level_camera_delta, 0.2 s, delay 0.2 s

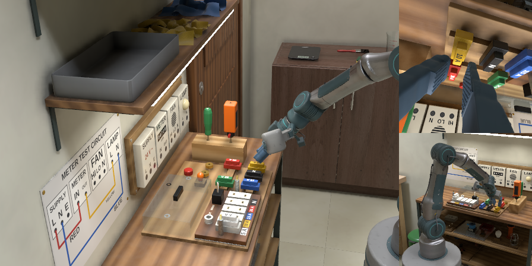R 169 900 1568, -60 79 12, -27 -6 -96, 23. Base. Camera 984, -2 45 89, 100 4 0

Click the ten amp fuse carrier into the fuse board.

R502500505501501500500
